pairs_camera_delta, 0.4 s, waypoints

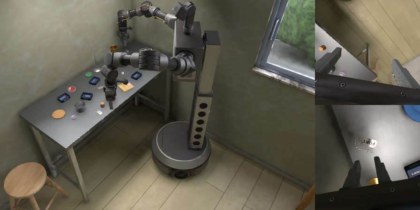R -309 -561 2487, -2 73 69, 81 42 -42, 30. L -266 -26 1617, -2 73 69, -4 69 -73, 110. Base. Camera 1387, 2 -73 -69

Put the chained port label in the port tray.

R: position x=-4 y=+63 z=+45 rotation rx=+0.0 ry=-2.6 rz=-2.6 | L: position x=+0 y=+0 z=+0 | base forward=+0 left=+0 turn_left=+0.0
